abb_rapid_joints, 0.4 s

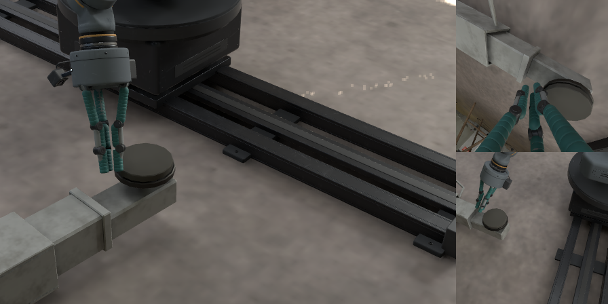R joints 32 -89 60 91 -117 3 20, 504 386 184, 31 41 -86, -38 -78 -50, 13. Torso joints 133. Camera 1226 1188 971, -65 -49 -57, -63 78 5
MoveAbsJ [31.5,-89.3,59.7,90.9,-117.1,3.2,20.3], vmax, fine, tool0;
g_MoveTo 13.5;
Set_torso [132.6];

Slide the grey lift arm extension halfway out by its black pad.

MoveAbsJ [33.5,-90.3,68.2,81.3,-116.5,2.9,20.7], vmax, fine, tool0;
